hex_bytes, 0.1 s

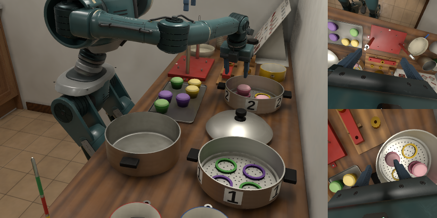R 277 456 1096, 15 96 25, 87 0 -49, 62. L 109 254 1336, 0 100 0, 32 0 95, 110. Base. Camera 552, 0 49 87, 100 0 0

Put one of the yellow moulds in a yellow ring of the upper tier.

7856BB8067BE7BF9116F0800800800800800800000800800800
